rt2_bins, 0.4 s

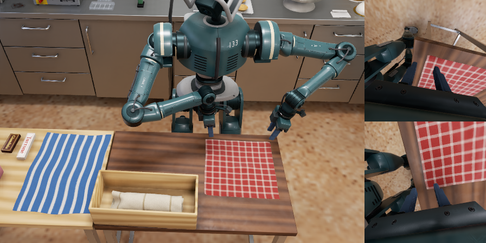R 234 -14 65, 1 15 -99, 100 -7 0, 43. L 260 252 61, -3 -26 -97, 100 -8 0, 42. Base. Camera 1245 -200 1171, -69 4 -72, 5 100 1

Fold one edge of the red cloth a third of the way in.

0 134 135 115 127 126 123 156 134 111 115 128 126 124 157 128 128 128
